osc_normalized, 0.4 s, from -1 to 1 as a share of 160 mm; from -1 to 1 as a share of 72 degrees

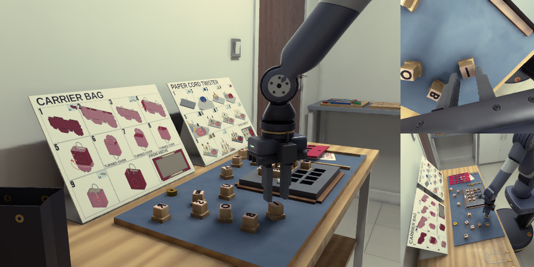R 399 132 67, -1 -1 -100, -60 -80 1, 28. Base. Camera 154 784 337, 54 -82 -20, -84 -55 -1

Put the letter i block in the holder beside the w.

[-0.005, -0.001, -0.053, 0.000, 0.000, 0.000, 0.39, 0.000, 0.000, 0.000]
